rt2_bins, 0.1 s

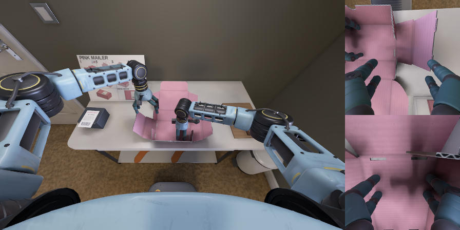R 442 -49 16, 0 0 -100, -100 4 0, 84, tips 19 -49 131, 19 51 131, -19 49 130, -19 -50 131. L 511 138 139, -15 -4 -99, 3 100 -5, 92, tips 19 54 131, 19 -54 132, -19 -53 131, -19 55 132. Base. Head 0 55. Camera 123 1 639, 57 0 -82, 0 -100 0

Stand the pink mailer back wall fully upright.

0 128 128 128 128 128 128 71 128 128 128 128 128 128 128 128 128 128 128 128 130 126 127 129 130 128 62 128 128 128 128 129 128 128 129 128 128 128 128 128 128 128 128 128
